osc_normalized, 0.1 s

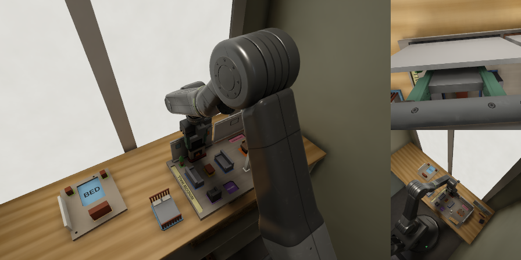R 597 -82 113, 0 0 -100, -5 -100 0, 63. Base. Camera 123 221 731, 60 -38 -70, -55 -84 -2

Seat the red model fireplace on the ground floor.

[0.000, 0.000, -0.010, 0.000, 0.000, 0.000, 0.01, 0.000, 0.000, 0.000]
